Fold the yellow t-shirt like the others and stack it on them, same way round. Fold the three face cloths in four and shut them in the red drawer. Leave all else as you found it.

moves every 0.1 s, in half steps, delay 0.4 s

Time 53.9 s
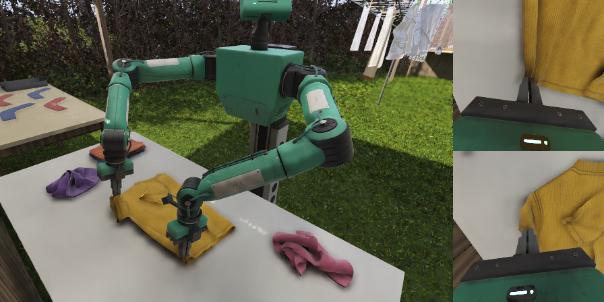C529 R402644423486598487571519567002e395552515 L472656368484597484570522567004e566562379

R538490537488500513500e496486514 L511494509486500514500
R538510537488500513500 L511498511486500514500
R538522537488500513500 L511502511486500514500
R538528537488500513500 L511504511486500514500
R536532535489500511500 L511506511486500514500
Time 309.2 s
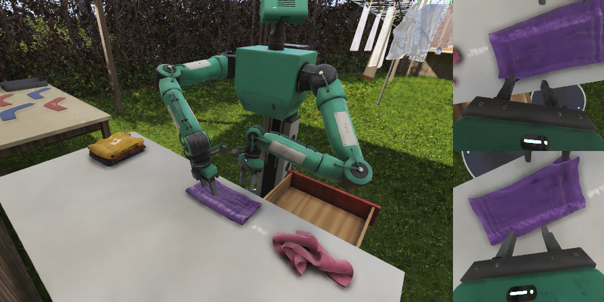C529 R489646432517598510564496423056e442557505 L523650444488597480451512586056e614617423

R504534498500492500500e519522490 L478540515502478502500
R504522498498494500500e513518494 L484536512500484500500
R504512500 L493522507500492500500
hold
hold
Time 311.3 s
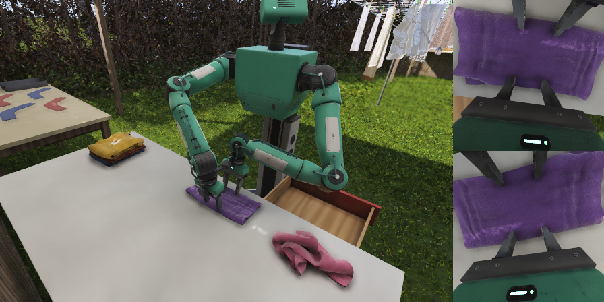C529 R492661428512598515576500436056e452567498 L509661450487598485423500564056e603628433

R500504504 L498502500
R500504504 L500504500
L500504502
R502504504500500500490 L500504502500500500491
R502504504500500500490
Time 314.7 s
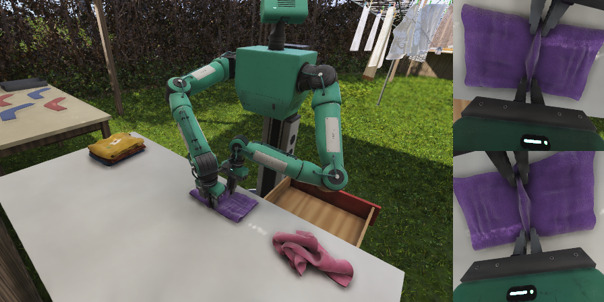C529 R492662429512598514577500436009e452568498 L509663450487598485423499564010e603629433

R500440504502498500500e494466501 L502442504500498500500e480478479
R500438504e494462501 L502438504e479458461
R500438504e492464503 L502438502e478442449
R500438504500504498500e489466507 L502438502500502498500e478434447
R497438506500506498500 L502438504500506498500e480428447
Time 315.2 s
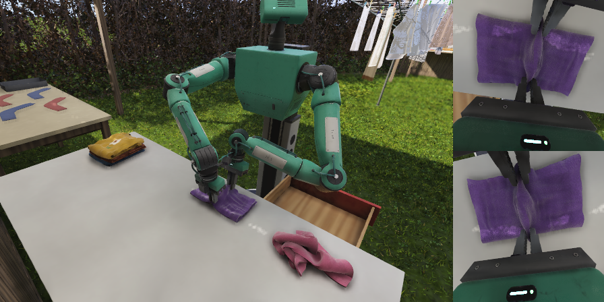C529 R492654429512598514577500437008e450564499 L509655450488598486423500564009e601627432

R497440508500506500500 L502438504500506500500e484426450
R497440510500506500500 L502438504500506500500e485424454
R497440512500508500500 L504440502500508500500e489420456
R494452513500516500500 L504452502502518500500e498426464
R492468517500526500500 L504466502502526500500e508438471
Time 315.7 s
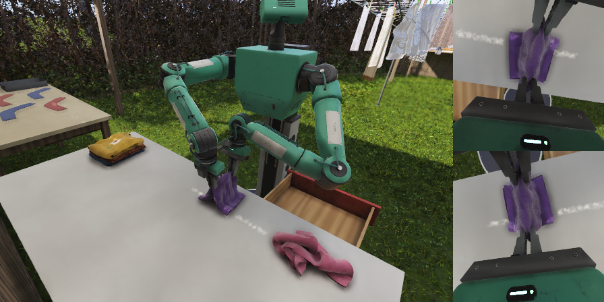C529 R492638429513598515576500435008e447553501 L509638450488598485424501565009e595612419

R491480521500530500500 L504478500500528500500e511446477
R491484523502530500500 L504484498500530500500e514462486
R491486523502530500500 L506484501500532500500
R491486523500530500500 L506484499500530500500
R491484523500530500500 L506486501500530500500
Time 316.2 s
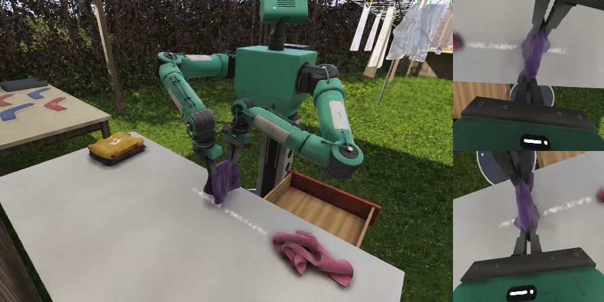C529 R491624432514598513567500426008e442544505 L510624450486598488433500574009e594592408

R491486523500530500500 L504488500500530500500
R493490525500530500500e483482522 L502490500500530500500
R493494527502530500500 L502492498500530500500
R495494528502530500500 L500494500500530500500
R495498528500530500500 L498498502500530500500
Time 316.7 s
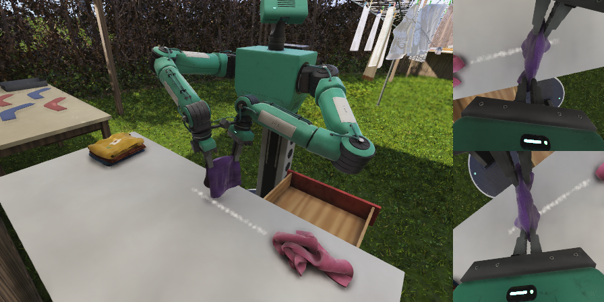C529 R488620438517598508543500410008e436540512 L512620449483598492457500590009e598585405

R497498528500530500500 L498498502500530500500
R497498528500530500500 L500498500500530500500
R497498528500530500500e489482521 L500498500498530500500
R496498530502530500500 L500498502498530500500
R496498530502528500500 L498498502500530500500
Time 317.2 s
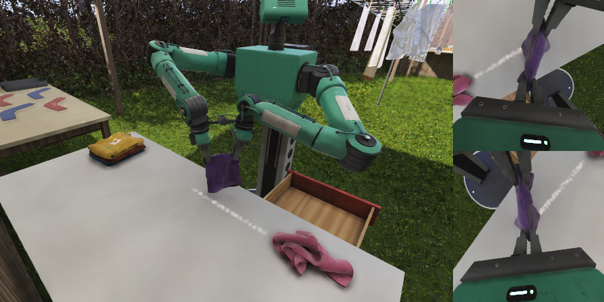C529 R486619445519598503512500401008e430535520 L512619448482598498487500599009e602582404

R499498528500528500500 L496500502500530500500
R499498526500530502500 L494500501500530500500
R501498526500530502500 L494498501500530500500
R503498529500530500500e496482516 L494498501500530500500
R503498529500530500500e498480514 L492498503500530500500
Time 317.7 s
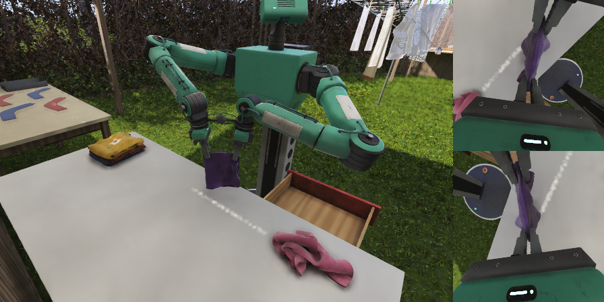C529 R485619452519598498484501401008e427530527 L511619448481598503516500599009e603581404

R505498527502530500500e499482512 L492498503500530500500
R503498527502530500500e499484512 L492498501500530500500
R503498525500526500500e499486512 L494498501500528500500
R503498523500524500500 L494498501500524500500
R502498518500520500500 L496498502500520500500
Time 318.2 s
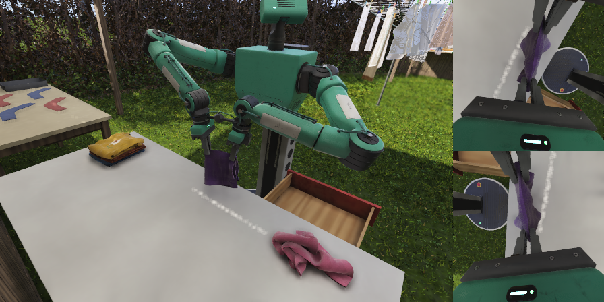C529 R486619458517598493459500409008e426525531 L509619448483598508541500591009e601581404

R500498514500514500500 L498498502498514500500
R501498510502508500500 L500498502498508500500
hold
hold
hold
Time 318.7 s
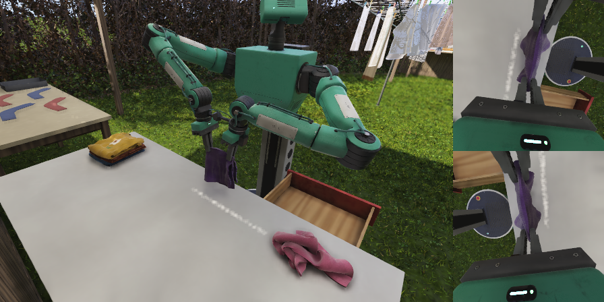C529 R486619464515598488438501422008e426520534 L507619448485598512563500578009e599580404

hold
hold
hold
B499502500
B497509500
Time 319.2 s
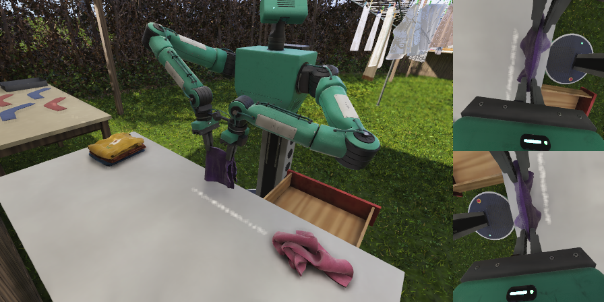C529 R487619465515598489436501424008e426520534 L507619448485598512565500576009e599580404

B493519500
B490529500
B487537500
B484545501
B482551500
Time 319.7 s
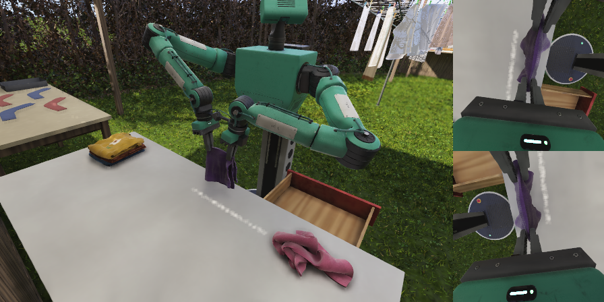C529 R488619464516598488436501424008e430520533 L508619447486598512565500576009e603580402

R500500502 B480556500
R500500502 B479560500
B478562500
B478562500
B478561500
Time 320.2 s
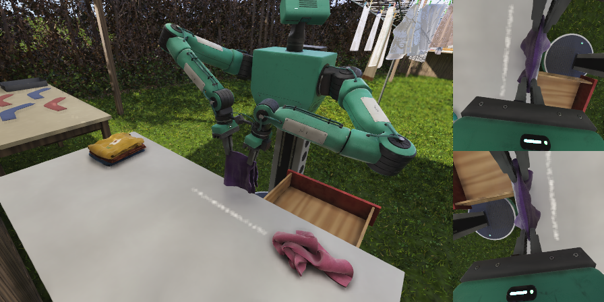C529 R510619456515598489436501423008e449520525 L530619440486598512565500576009e622580395

B480559500
B481554500
L500500500 B483549501
B485541501
B488533500
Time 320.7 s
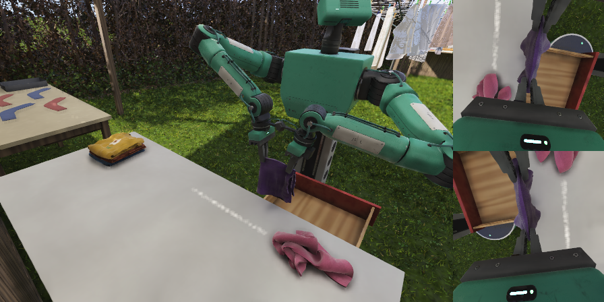C529 R544619444515598489436501424008e483520513 L564619427485598512565500576009e656580383

B491525500
B495515500
hold
hold
hold
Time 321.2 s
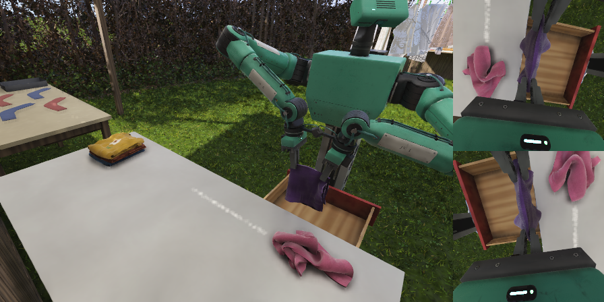C529 R571619434515598489436501423008e510520503 L591619417485598513564500576009e683580373

hold
hold
hold
hold
hold
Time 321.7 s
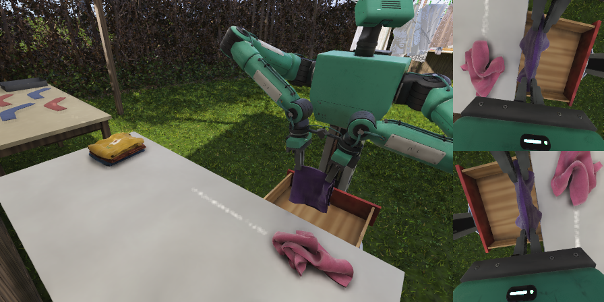C529 R572619433516598489436501423008e511520502 L592619416486598512565500576009e684580372

R500498502500500500500 L500498502500500500500
hold
hold
hold
hold
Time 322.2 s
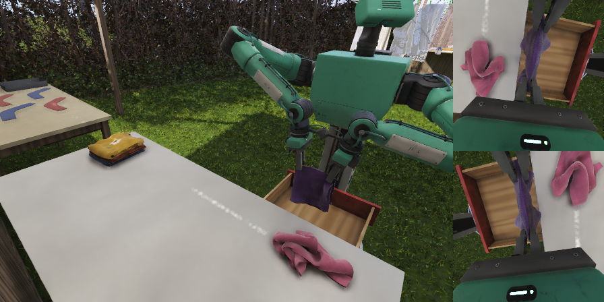C529 R572619433515598489436501423008e512520502 L593619416485598512564500576009e685580372

hold
hold
hold
L502498502
hold
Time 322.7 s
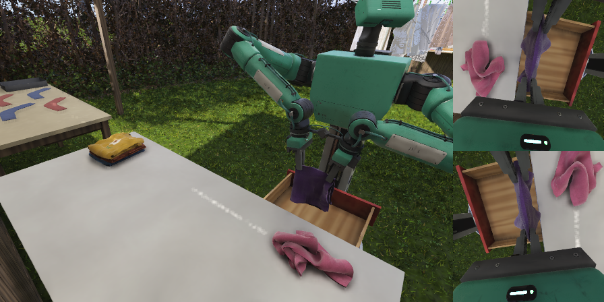C529 R573619433515598489436501423008e512520502 L593619416485598513564500576009e685580372

hold
hold
hold
hold
hold
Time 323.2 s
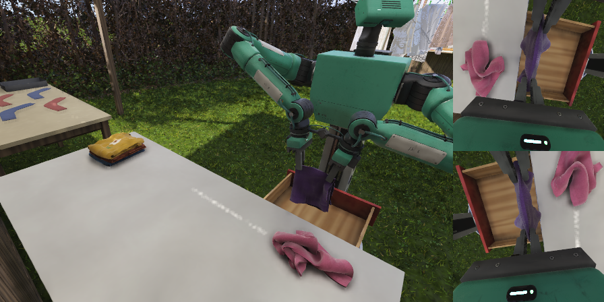C529 R573619433515598489436501423008e512520502 L593619416485598513564500577009e685580372

hold
hold
hold
hold
hold
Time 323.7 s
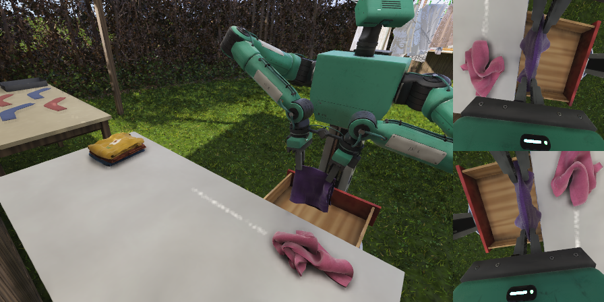C529 R573619433515598489436501423008e512520502 L593619416485598513564500577009e685580372

hold
hold
hold
hold
hold
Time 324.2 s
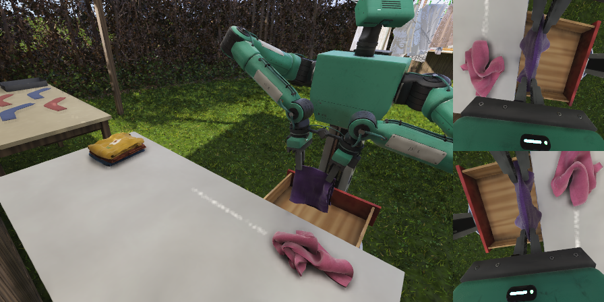C529 R573619433515598489436501423008e512520502 L593619416485598513564500577009e685580372

hold
R497510510 L497510508
R492524515500500502500 L492524513498500502500
R488536519498500502500 L488534517
R485540520496500502500 L485538520496500502500
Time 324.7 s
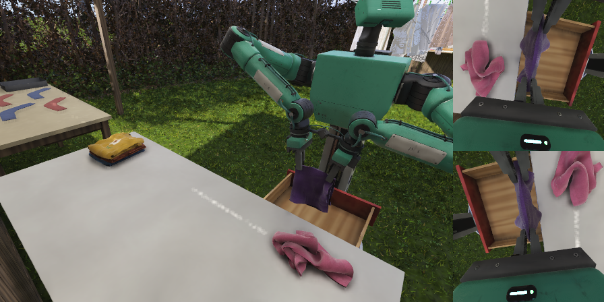C529 R573619433515598489436501423008e512520502 L593619416485598513564500577009e685580372

R483546524 L483544524
R483548524498500504500e478544511 L483548524498500502500
R485550522495502505500e478548511 L485548522498500504500
R487550523495502505500e480552512 L487550523496500503500
R489548521491500507500e482558512 L490548519491500507500
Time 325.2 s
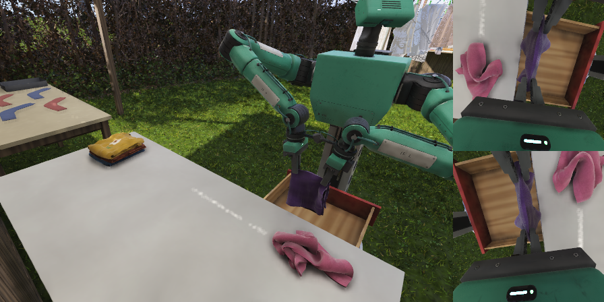C529 R569628437514598487436499423008e509525504 L590628420484598511564502577009e681586374

R490550517487500510500e482554512 L490550519487500510500
R492548515484500514500e487558508 L492548515482500514500
R494548513482500516500e486572512 L494548513482500516500
R497546512480500516500 L497548512482500516500
R497546512480500516500 L497546512480500516500
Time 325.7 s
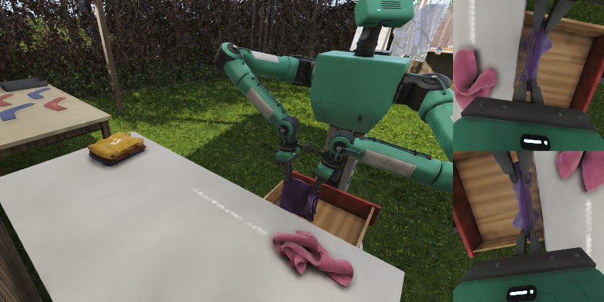C529 R566640442510598483436493424008e504536507 L586640425481598507564507577009e678592377

R497542512482500516500 L499542512482500514500
R497536510484500514500 L499536512484500512500
R499528508489500511500 L499530508489500511500
R499522506491500507500 L499522506491500507500
R500510504 L500510502
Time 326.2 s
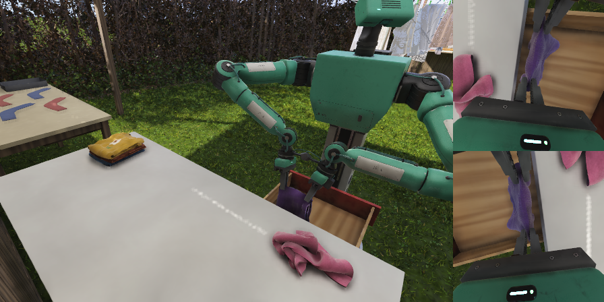C529 R564654445497594467438472427008e501554510 L584654429468594490561528574009e678600381

R502502502498500502500 L500502502498500502500
hold
R502498502
hold
hold
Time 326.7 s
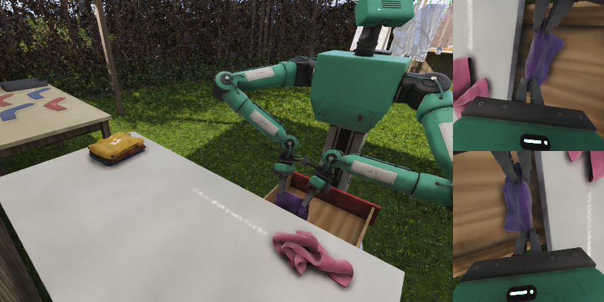C529 R563662447489590458441460430008e501564511 L583662431460590482559540570009e678606384

L502498500
L504498498
hold
L502498500
hold
hold
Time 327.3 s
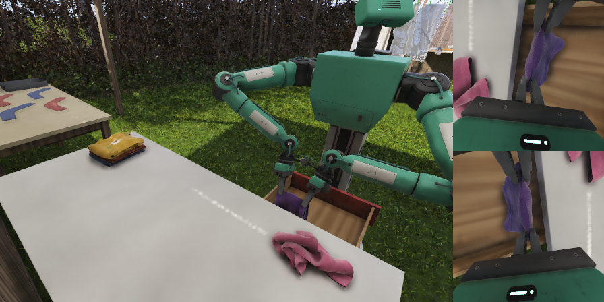C529 R563662447489590457441459430008e501564511 L583662431460590482559540570009e679606384

hold
R495504493498500502500 L497504494498500502500
R490510487496500503500e499524510 L490510487496500503500
R490516487493500507500e500542514 L490516487493500507500
R493520491491498507500 L493518491491500507500
R509516507491498505500 L507514507491500505500
R521510525494500503500 L519510524495500505500
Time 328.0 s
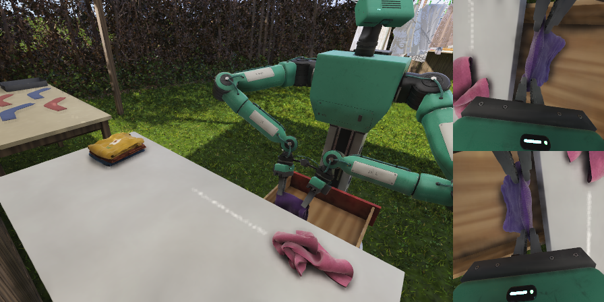C529 R562662446488589456442458430008e501565511 L582662429459589481558542570009e679606384

R526506533496502503500 L526508531496500503500e507512507
R528508534498500504500 L528508532496500502500
R526512531 L526512531
R524516531 L526518531
R524518531 L524518531
